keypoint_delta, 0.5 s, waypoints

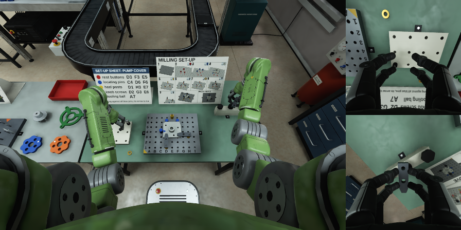R 367 682 482, 0 100 0, -87 0 50, 16, tips 18 -16 146, 18 17 146, -18 17 146, -18 -16 146. L -305 689 329, 0 100 0, -100 0 -1, 34, tips 18 25 147, 18 -25 147, -18 -25 147, -18 25 147. Base. Head 0 60. Camera 809, 0 87 50, 100 0 0

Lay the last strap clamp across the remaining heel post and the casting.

R445500489491499517510499480t500514495i500481493m500481493r500519493 L500499499496500500505501500t500501500i500500500m500500500r500500500 B500500500 E500500
